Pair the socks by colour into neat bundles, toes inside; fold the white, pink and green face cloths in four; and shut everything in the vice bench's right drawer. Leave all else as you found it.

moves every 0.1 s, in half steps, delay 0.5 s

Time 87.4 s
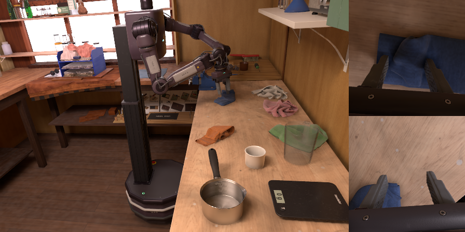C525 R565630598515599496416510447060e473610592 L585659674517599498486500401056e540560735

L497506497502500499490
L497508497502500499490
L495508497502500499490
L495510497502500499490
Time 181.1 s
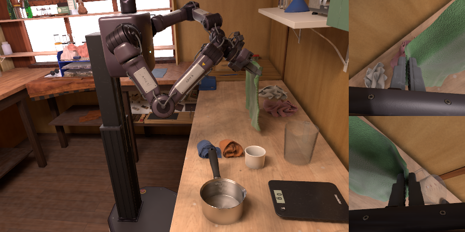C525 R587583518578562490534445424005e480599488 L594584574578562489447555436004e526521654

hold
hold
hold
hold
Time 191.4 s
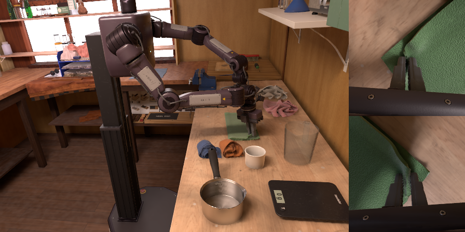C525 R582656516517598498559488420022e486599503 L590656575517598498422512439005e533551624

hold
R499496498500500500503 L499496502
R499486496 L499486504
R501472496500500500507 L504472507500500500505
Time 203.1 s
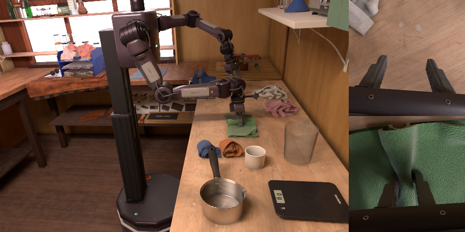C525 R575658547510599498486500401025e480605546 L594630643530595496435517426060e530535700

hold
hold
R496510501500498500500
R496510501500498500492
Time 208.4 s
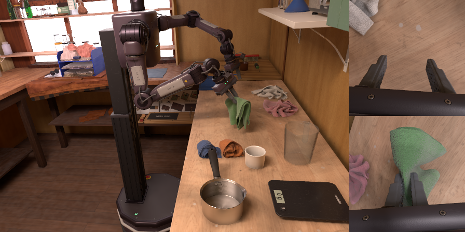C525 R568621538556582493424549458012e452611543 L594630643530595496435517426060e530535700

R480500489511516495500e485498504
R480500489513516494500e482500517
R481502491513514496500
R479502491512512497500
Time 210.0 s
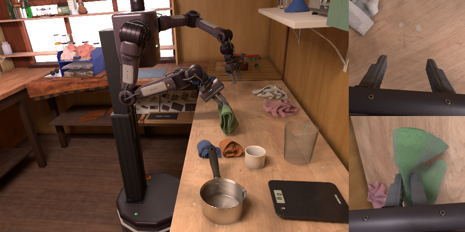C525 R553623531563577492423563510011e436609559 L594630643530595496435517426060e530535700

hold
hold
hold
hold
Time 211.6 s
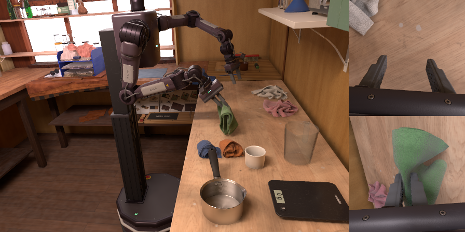C525 R553624530563577492423563510011e436609561 L594630643530595496435517426060e530535700

R509498504505500524500
R509498504503500524500
R510496506503500524500
R509496504503500524500
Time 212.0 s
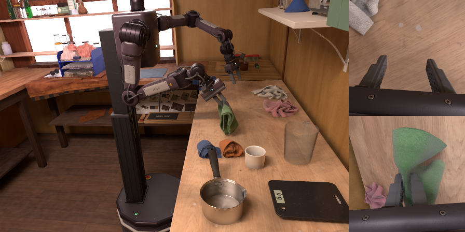C525 R554623531557582493419557511011e439610558 L594630643530595496435517426060e530535700

R509496504505500524500
R509498504505500524500
R509496504503500524500e560488493
R509496504503500524500
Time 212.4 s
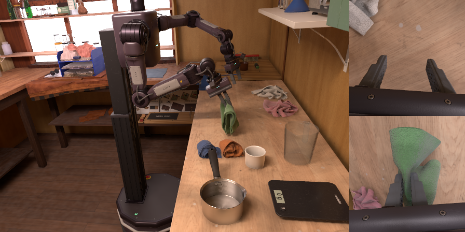C525 R557623532542591495410542513011e452611554 L594630643530595496435517426060e530535700

R509496504502500522500
R510498506502500522500
R507500502503500518500e540486480
R502500501503500510500
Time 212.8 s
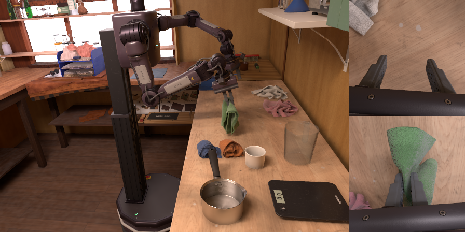C525 R560623533522597497403522513011e468609551 L594630643530595496435517426060e530535700

Re508496485
hold
hold
hold
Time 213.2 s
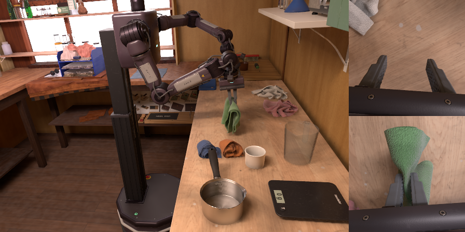C525 R563622534508600499401508514011e476607549 L594630643530595496435517426060e530535700

hold
hold
hold
hold
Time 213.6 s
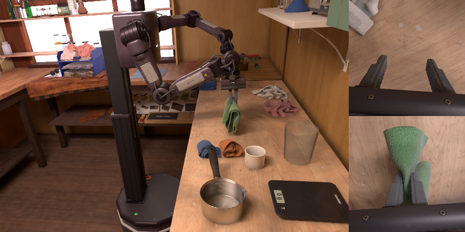C525 R563623534505600500401505514011e478606546 L594630643530595496435517426060e530535700

hold
hold
hold
hold
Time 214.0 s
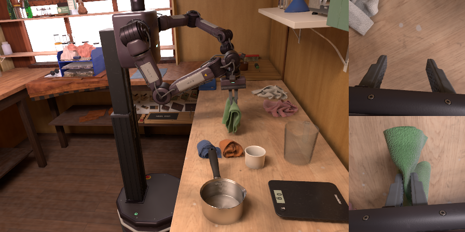C525 R563623534505600500401505514011e478606546 L594630643530595496435517426060e530535700

hold
hold
hold
hold
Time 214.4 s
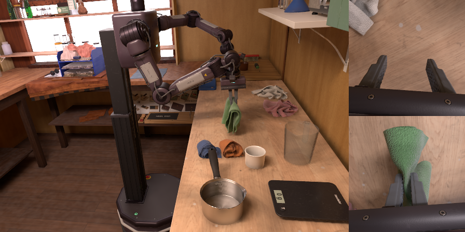C525 R563623534505600500401505514011e478606546 L594630643530595496435517426060e530535700

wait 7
R496502501
R493508504499500498500
R490516507499500496500
R484522509498500494500
R482524509498500494500
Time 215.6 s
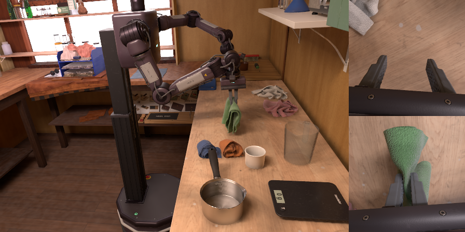C525 R563623534505600500401505514011e478606546 L594630643530595496435517426060e530535700

R479526508498500494500
R477526506500500494500
R476524505500500494500
R476522505500500494500
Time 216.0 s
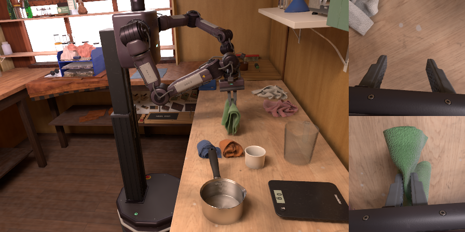C525 R561626536508600499401509513011e474608547 L594630643530595496435517426060e530535700

R476522505498500494500
R476522503498500492500
R476522503500500492500
R476522503500500492500
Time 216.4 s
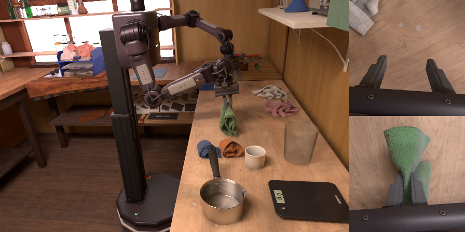C525 R557632537513599498402513513011e465610547 L594630643530595496435517426060e530535700

R476522503500500492500
R475522501500500492500
R475522501498500492500
R476522503497500490500
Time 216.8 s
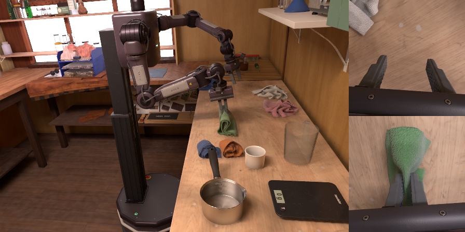C525 R553636538517598497402517513011e458611548 L594630643530595496435517426060e530535700

R476522503499500490500
R476520503499500490500
R474520503499500490500
R474520503499500488500
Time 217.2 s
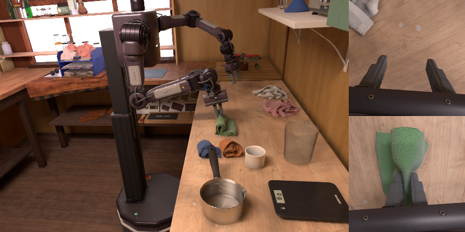C525 R547642539523597497404523513011e446611549 L594630643530595496435517426060e530535700

R475520501499500488500
R475518501499500488500
R476520503498500486500
R476520503498500486500
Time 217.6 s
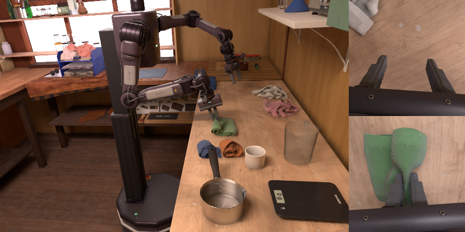C525 R542647540530595496406530513011e436609549 L594630643530595496435517426060e530535700

R476516503498500486500e456482485
R482512501499500488500
R487508499498500492500
R494502500499500496500
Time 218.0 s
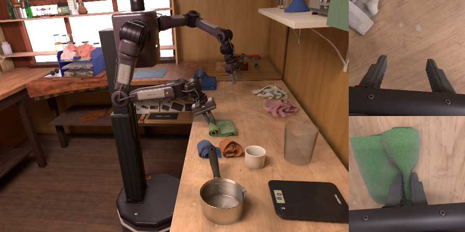C525 R537651540538593495408538512011e427607550 L594630643530595496435517426060e530535700

hold
hold
hold
R498500501500500500504
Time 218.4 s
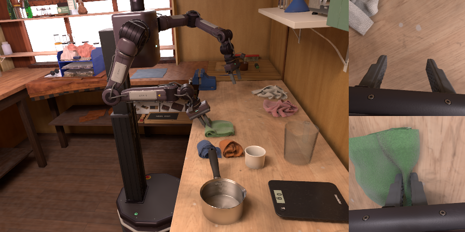C525 R533655540546589494412546512011e418603547 L594630643530595496435517426060e530535700

hold
R498500499500500500510
R498498499500500500503
R496498499502500499505
R494498500
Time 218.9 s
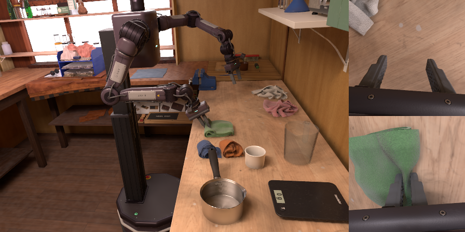C525 R533655541546588493412547512011e416603547 L594630643530595496435517426060e530535700

R490498503499500498510
R488498501
R482498501500500500509
R475498501501500502500
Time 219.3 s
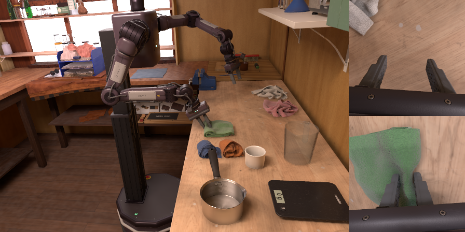C525 R533655541546589494412547512021e416603548 L594630643530595496435517426060e530535700

R472498504501500504500
R472500504501500504500
R472500504501500504500
R469500502502500506500
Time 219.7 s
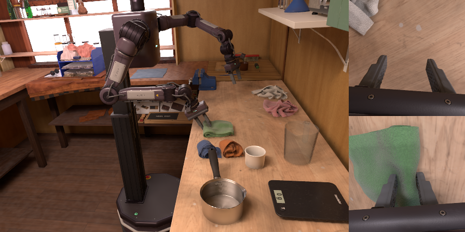C525 R531655541547588494413547512031e415602547 L594630643530595496435517426060e530535700

R471498502500500506500
R476500503499500504500
R484498500501500504503
R487486499501500504500
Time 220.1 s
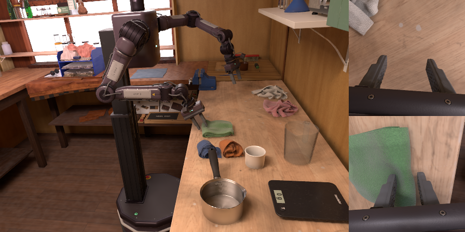C525 R526654542545589494412545512032e411599548 L594630643530595496435517426060e530535700

R492472500501500504504
R496456495502500506500
R501442489500500506500
R513442486499498504500
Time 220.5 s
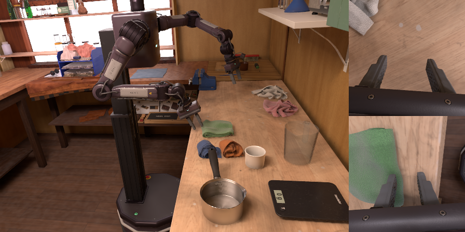C525 R520654542541591494410541512032e407597548 L594630643530595496435517426060e530535700

R527450478501498504503
R539456475501498504500
R542460474499496502500
R543466469499496502500
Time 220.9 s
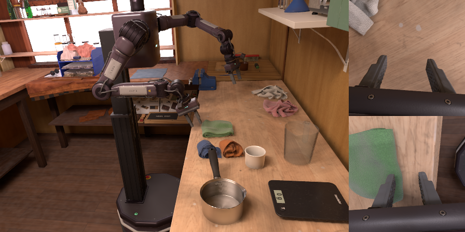C525 R519647542537593495408538512036e408598551 L594630643530595496435517426060e530535700

R542470463499496502505
R541472460499494502500
R538474458497494503500
R540478456497492503500
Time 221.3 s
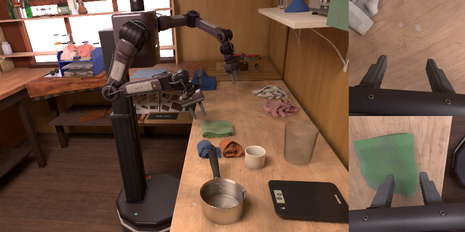C525 R524637538535594496407535511039e418603559 L594630643530595496435517426060e530535700

R538480452497492503505
R537484452496492501500
R534488451496490501500
R528492459498492501500
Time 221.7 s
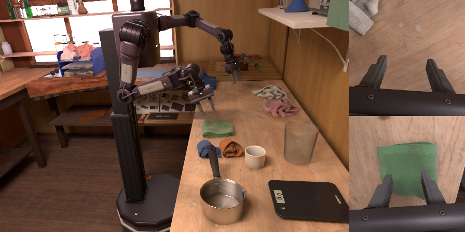C525 R535630529533594496406533506044e439609560 L594630643530595496435517426060e530535700

R519494470498494501500
R508496483
hold
hold
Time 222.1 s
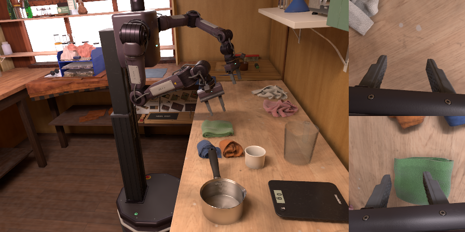C525 R544626519531595496405531499049e455611557 L594630643530595496435517426060e530535700

hold
hold
hold
R498500501
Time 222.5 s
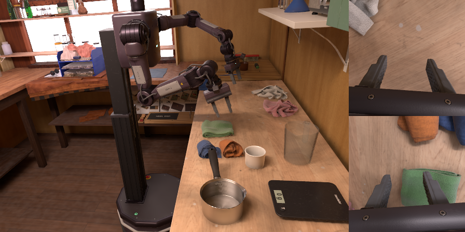C525 R548625513530595496405530495049e459610556 L594630643530595496435517426060e530535700

R498500501
R498500501
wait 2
L505500495498498499500
L513500486495494497503
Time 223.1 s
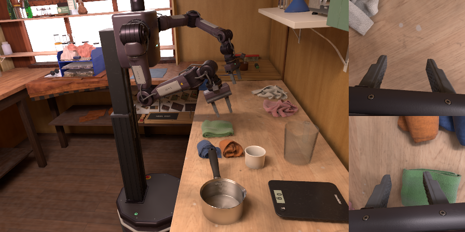C525 R548625514531595496405530495049e459610556 L594630643530595496435517426060e530535700

L526504474488486495500
L539508462484480494500
L544512458485480492500
L546516458485480492505
L544520458486478494500
L543520459488478493500
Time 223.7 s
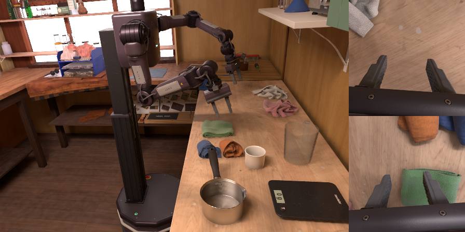C525 R548625514531595496405530495049e459610556 L596630641532595494437516424060e531537699

L541522461490480493500e518524447
L542524463490480494500
L540528464491478496500
L536534467493480498500
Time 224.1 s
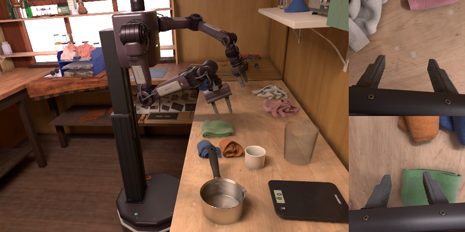C525 R548625514531595496405530495049e459610556 L605633633537592489449510414065e534541693

L533538470495484497500
L532542474495486497500
L530546479
L527546484
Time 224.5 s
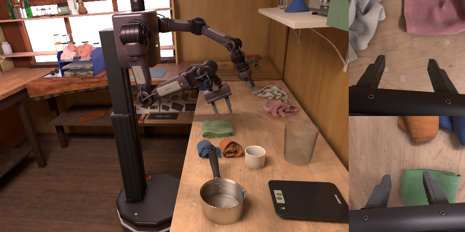C525 R548625514531595496405530495049e459611556 L615639624543590488464504407065e537547683

L518536491
L508520498
L501506502
hold
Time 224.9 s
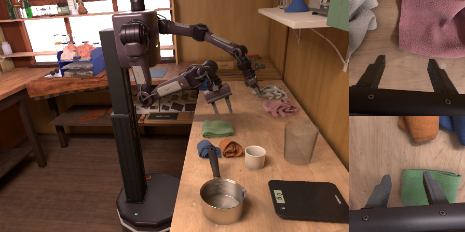C525 R548625513531595496405530495049e459611556 L625649617545588490478500402065e538557664

hold
hold
hold
hold
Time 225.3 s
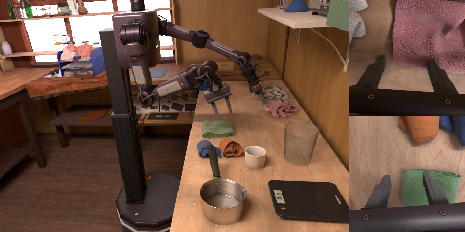C525 R548625513531595496405530495049e459611556 L629657615546588490478500402065e536562653

L493496504
L491496507
hold
hold
hold
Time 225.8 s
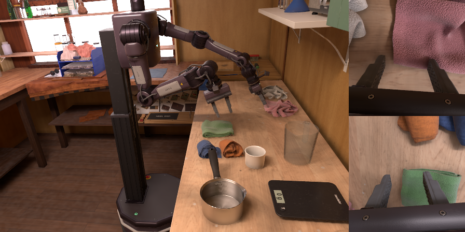C525 R548625513531595496405530495049e459611556 L629656615546588489478500402065e536562653

hold
L496498501
L496500501
L496502501
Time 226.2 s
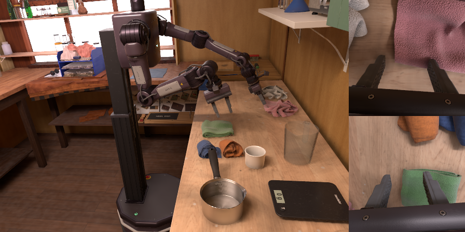C525 R548625513531595496405530495049e459611556 L629656615546588490478500402065e536561654

L496502501
L496502501
L496500501500500500490
hold
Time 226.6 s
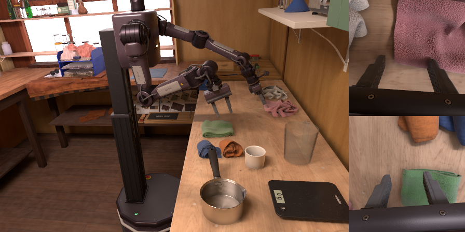C525 R548625513531595496405530495049e459611556 L629657615546588490478500402065e536562654

L494498502500500500481
hold
L492496500500500500472
L492496500
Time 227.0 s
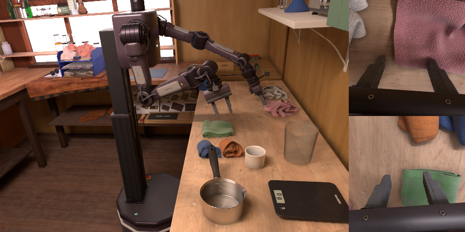C525 R548625513531595496405530495049e459611556 L630658615546588489478500402065e536563651

L494496502500498500490
L494498500500500500490
L493500498500500500490
L496502499500500500490
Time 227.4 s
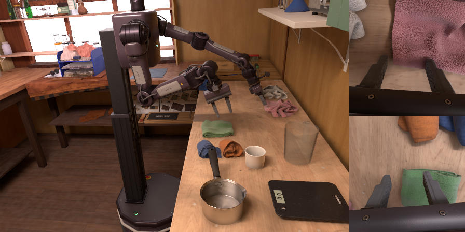C525 R548625513531595496405530495049e459611556 L630658614546588489478500403045e535563649

L494502500500500500490
L492502500502500499491
L492502502502500499493
L492502502
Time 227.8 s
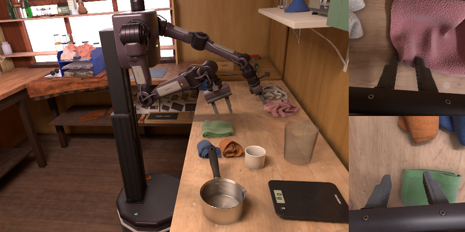C525 R548625513531595496405530495049e459611556 L630658614545588489478500402025e535563647

hold
hold
hold
hold
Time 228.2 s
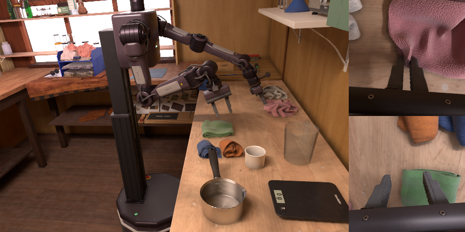C525 R548625513531595496405531495049e459611556 L630658613546588490478500402008e532565640

hold
hold
hold
hold
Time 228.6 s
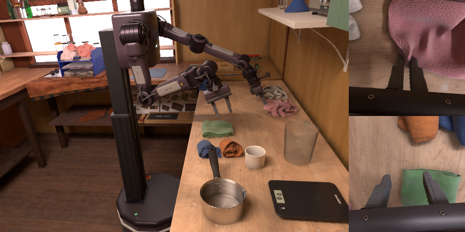C525 R548625513531595496405530495049e459611556 L630658613546588490478500402008e532565639

L492504502
hold
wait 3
L478514510501498504500e512494536
L473504508e521490575
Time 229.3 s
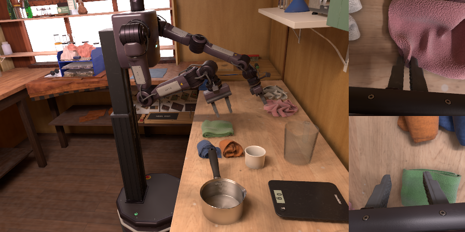C525 R548625513531595496405531495049e459611556 L630658613546588490478500402008e532565639

L464484506501502504500e522490600
L454472507502502506500
L447468511502502506500
L434480508500500508500
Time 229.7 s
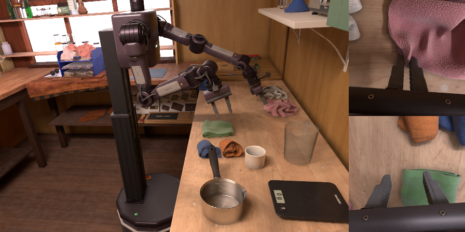C525 R548625513531595496405531495049e459611556 L630658613546588490478500402008e532566639

L430490509500500508500
L430496509502500508500
L430496511503500510500
L432496511501500510500e495496533
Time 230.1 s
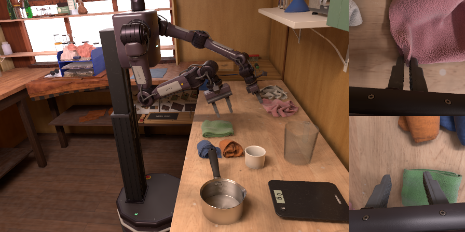C525 R549625514531595496405530495049e459611556 L621655614542590491478500402008e537562664

L433498513502500508500e494496531
L430498511502500508500e492500529
L430498511503500510500e491502525
L432498511501500510500e492502523
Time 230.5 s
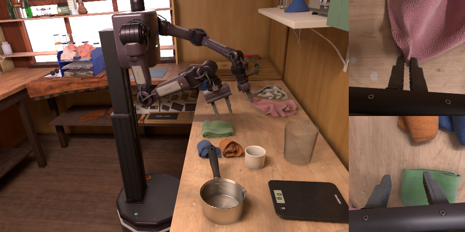C525 R548625513531595496405530495049e459610556 L606653616537593492478500402008e535561676

L432498511500500508500e492500523
L430500511502500508500
L430500511503500510500
L433500513503500510500
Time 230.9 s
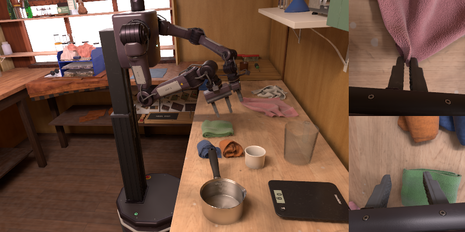C525 R548625514531595496405530495049e459610556 L591653619531595493478500402008e533561684

L433498513503500510500
L431500513503500510500
L431502513503500510500
L433502513501500510500e496492514
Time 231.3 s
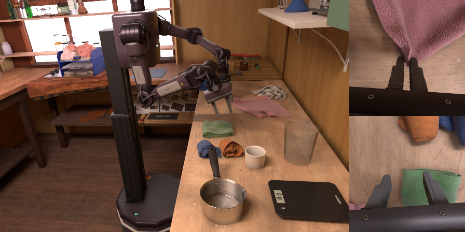C525 R548625514531595496405530495049e459611556 L578653621525597494478500402008e531561689

L433502514501500510500e497488513
L433502514502500508500
L441502512502500508500
L459502509
